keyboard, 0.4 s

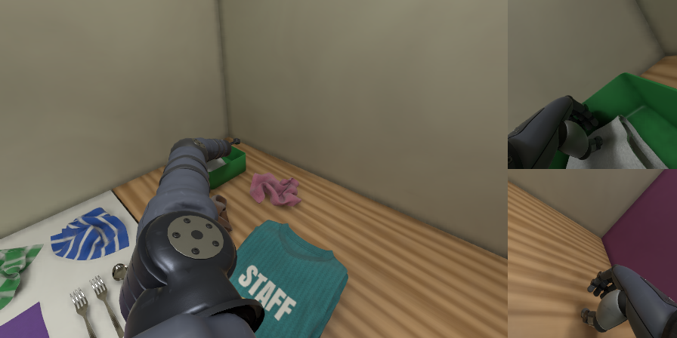R 466 473 -209, 16 98 6, 90 -17 40, 30, tips 15 24 124, 21 69 125, 4 70 125, -12 70 122, -27 72 109. L -244 537 853, -31 90 31, 64 44 -63, 19, tips 15 -30 124, 21 -63 125, 4 -64 125, -12 -64 122, -28 -66 109. Base. Head 63 35. Camera 591, 0 58 81, 100 0 0

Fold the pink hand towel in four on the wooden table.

R> x1 L> d1 r32 s1 k1 l1 x1
